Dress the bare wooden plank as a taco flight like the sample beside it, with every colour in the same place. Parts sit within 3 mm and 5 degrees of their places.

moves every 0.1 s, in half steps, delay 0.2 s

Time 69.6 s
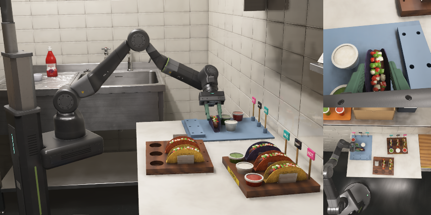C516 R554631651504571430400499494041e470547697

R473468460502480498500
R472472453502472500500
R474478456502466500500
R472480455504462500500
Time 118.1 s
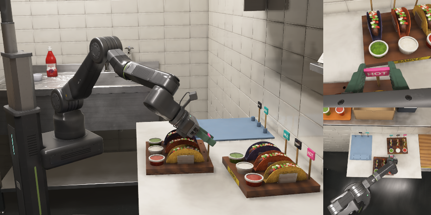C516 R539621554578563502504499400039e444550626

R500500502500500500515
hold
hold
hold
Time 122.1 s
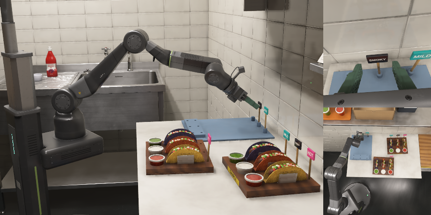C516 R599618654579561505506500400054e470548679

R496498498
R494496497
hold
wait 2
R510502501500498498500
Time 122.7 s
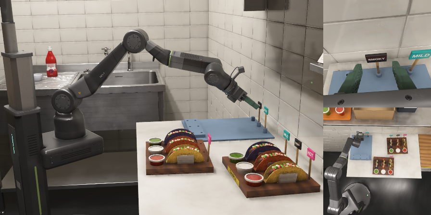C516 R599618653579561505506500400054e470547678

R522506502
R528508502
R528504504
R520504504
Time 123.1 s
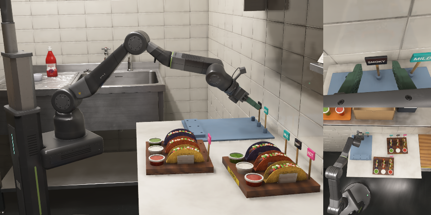C516 R602619654579561506507500400054e473552678

R512502501
hold
hold
R498496500500500500476
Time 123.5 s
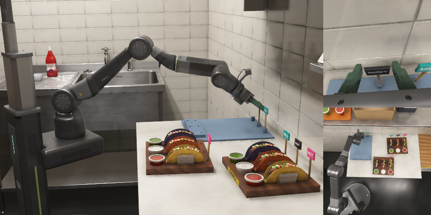C516 R607621654579561506507500400054e476555678

R498498500
hold
hold
hold
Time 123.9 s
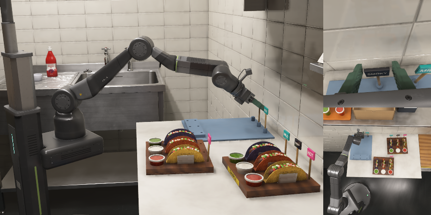C516 R607621654579561506507500400039e476556678

hold
R496486500
R496472500
R498460500
R494456497
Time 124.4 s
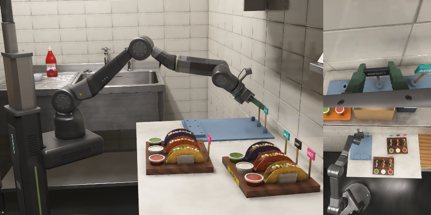C516 R607618654579561506507500400039e475555678

R480462480
R461474459
R445486439
R434494428500502500500
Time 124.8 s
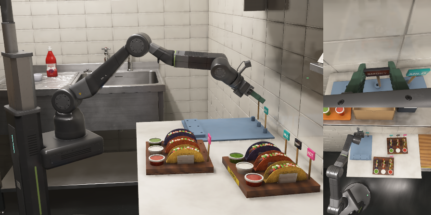C516 R603611649579561506507500400039e471550676

R428496424
R428498424
R428502424
R430502424
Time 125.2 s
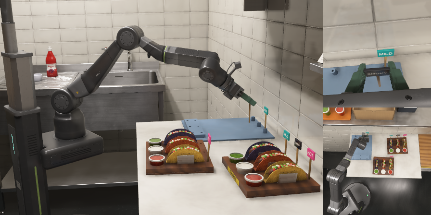C516 R588610633579560505506500400039e462541668

R430500424500502500500
R428502424
R428502424
R430502422
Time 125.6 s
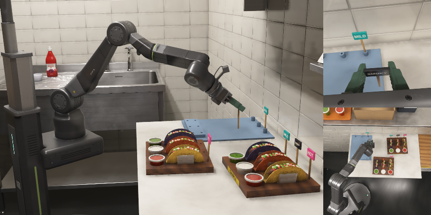C516 R573611616580560504505500400039e454536660

R430502422
R430502424500502500500
R430502426
R430502426
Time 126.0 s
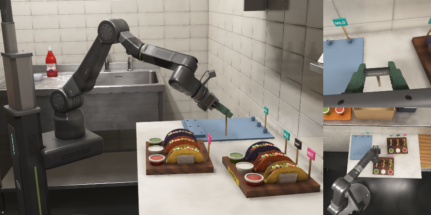C516 R558612598580560504505500400039e447534651

R434502426
R440504433
R448508445
R460510456500502502500
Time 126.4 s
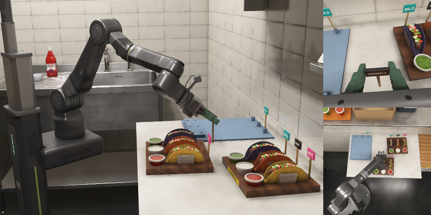C516 R544613582580560504504500400039e441534643

R474510474
R487512489
R494508496
R498502500
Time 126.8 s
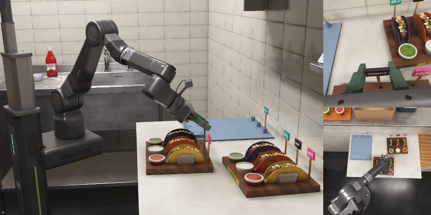C516 R537615575579561503504500400039e439535639

hold
hold
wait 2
R502498504
R502500504
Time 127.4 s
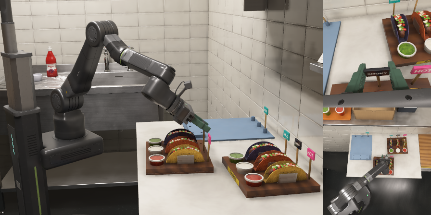C516 R537616575579561503504500400039e439536639

hold
hold
hold
hold
R500500502500498498500
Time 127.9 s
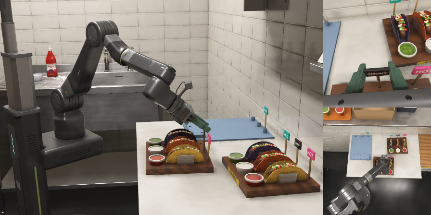C516 R538616575579561503504500400039e439536639

R500502502
R500506502500500500500
R500510502500500502500
R500510502500500502500
R502510502500500502500
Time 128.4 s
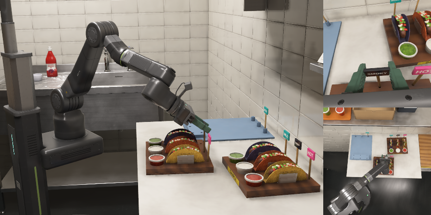C516 R538617575579561504504500400039e439536638

R502510502500500502500
R502510502500500502500
R500510502500500502500
R500506502
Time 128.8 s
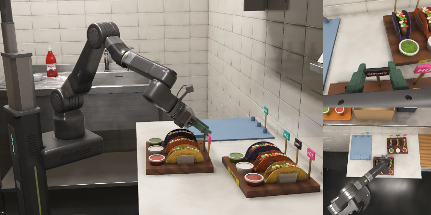C516 R538620575578562504504501400039e441538638

hold
hold
R500498502500500500510
R500498502500500500503
R500498502500500500515
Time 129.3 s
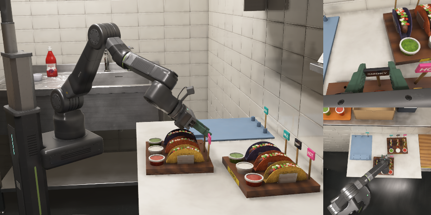C516 R538621575578563504504501400039e441538638

hold
R498500502
hold
hold
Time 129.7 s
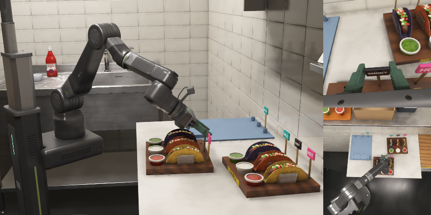C516 R538621576578563504504501400054e441538638

hold
hold
hold
R500498502500500500497
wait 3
R498498502498500500497
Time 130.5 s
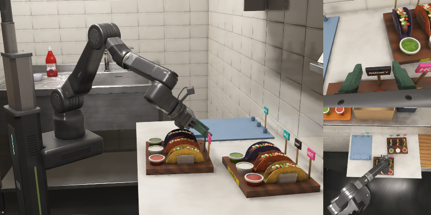C516 R538621576578563504504501400052e441538638

hold
R500498502500500500497
hold
R500498502500500500497
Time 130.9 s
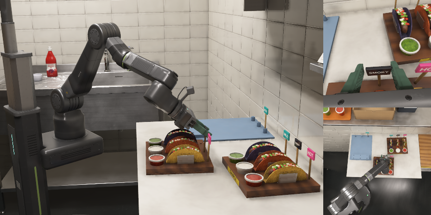C516 R538621576578563503504500400045e441538638

R498498502
R498498502500500500497
hold
R500500502500500500497
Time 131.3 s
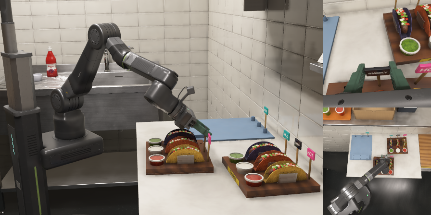C516 R538621576578563504504500400040e441538638

hold
hold
R498498502500500500496
R498498502500500500509
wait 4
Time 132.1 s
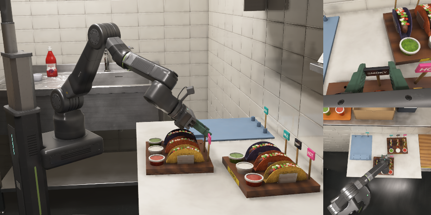C516 R538621576578563504504501400040e441538638

R500500502
hold
hold
R500498502500500500510
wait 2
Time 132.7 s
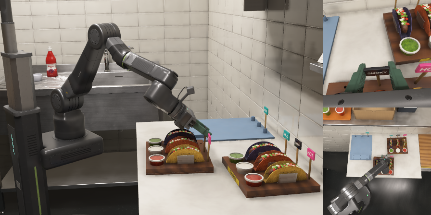C516 R538621576577563504504501400049e441538638

hold
hold
R498500502500500500497
R498500502500500500496
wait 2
R500498502
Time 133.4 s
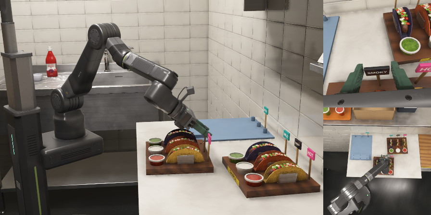C516 R538621576577563504504501400048e441538638

R500498502500500500508
hold
hold
hold
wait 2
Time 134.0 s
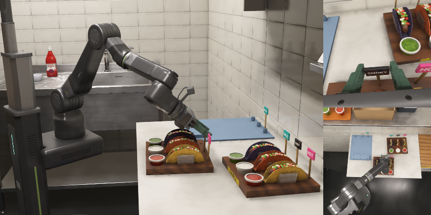C516 R538621576577563504504501400053e441538638

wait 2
R500482498
R506466499
R525452514
R545448532
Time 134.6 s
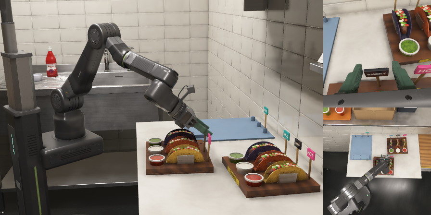C516 R539618575577563504504501400054e441537638

R564462552498500498500
R573482564
R576500573
R574508575
